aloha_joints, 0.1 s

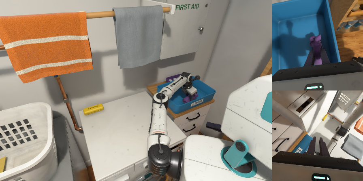R joints 96 64 -110 135 -10 0 -24, 389 3 152, 30 93 -21, -35 31 88, 16. L joints 93 13 -88 41 99 -70 -20, 704 88 68, 29 -31 -91, -73 -68 0, 22. Torso joints 289. Base. Camera -250 248 808, 76 23 -60, 29 -96 1
[1.628, 0.224, -1.543, 0.715, 1.720, -1.227, -0.353, 0.17, 1.671, 1.111, -1.918, 2.364, -0.175, -0.001, -0.426, 0.13, 0.289, 0.000, 0.000, 0.000]

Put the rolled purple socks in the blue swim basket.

[1.629, 0.231, -1.546, 0.728, 1.717, -1.224, -0.337, 0.48, 1.678, 1.109, -1.923, 2.364, -0.175, -0.001, -0.426, 0.13, 0.289, 0.000, 0.000, 0.000]
